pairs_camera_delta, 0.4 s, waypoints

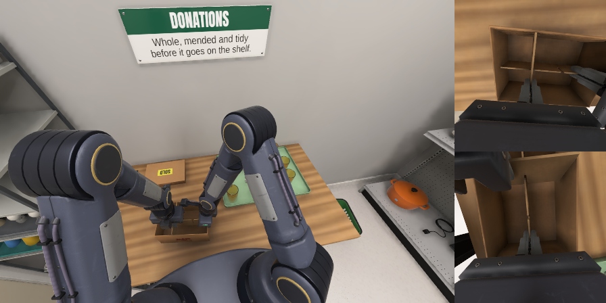R -111 301 730, -26 66 70, -5 -74 68, 2. L -219 298 683, 0 68 73, 100 -3 3, 2. Base. Head -15 47. Camera 800, 0 -68 -74

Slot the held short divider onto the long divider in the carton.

R: position x=+0 y=+0 z=+0 grip=-2 | L: position x=+1 y=+5 z=+7 grip=-2 | base forward=+0 left=+0 turn_left=+0.0
